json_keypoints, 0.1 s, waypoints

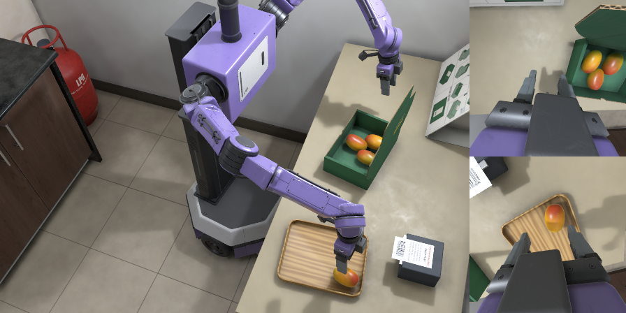R 665 -394 908, 12 -3 -99, -3 -100 3, 77. L 532 266 960, 19 -1 -98, -5 -100 0, 45. Base. Camera 786 -1059 2251, -36 49 -79, 86 51 -7
{"right": {"points": [650.2, -390.6, 1027.1, 666.4, -345.7, 906.7, 663.1, -443.0, 909.3]}, "left": {"points": [509.0, 267.2, 1077.6, 530.4, 233.6, 959.8, 533.8, 299.0, 960.0]}, "base": [0.0, 0.0, 0.000]}

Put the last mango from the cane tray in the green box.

{"right": {"points": [651.4, -407.5, 1012.4, 668.2, -363.6, 891.8, 665.1, -460.7, 895.2]}, "left": {"points": [508.8, 266.8, 1077.4, 530.6, 233.0, 959.7, 533.9, 298.3, 959.7]}, "base": [0.2, 0.0, 0.000]}
